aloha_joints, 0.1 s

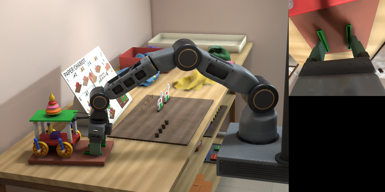R joints -24 51 69 -2 54 14, 608 236 38, 11 2 -99, 18 -98 0, 74. Torso joints 408. Base. Camera -94 1675 815, 31 -88 -35, -95 -32 -5
[-0.414, 0.888, 1.206, -0.032, 0.935, 0.252, 0.79, 0.408, 0.000, 0.000, 0.000]

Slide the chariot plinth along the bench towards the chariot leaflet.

[-0.406, 0.905, 1.163, -0.036, 0.938, 0.239, 0.68, 0.409, 0.000, 0.000, 0.000]
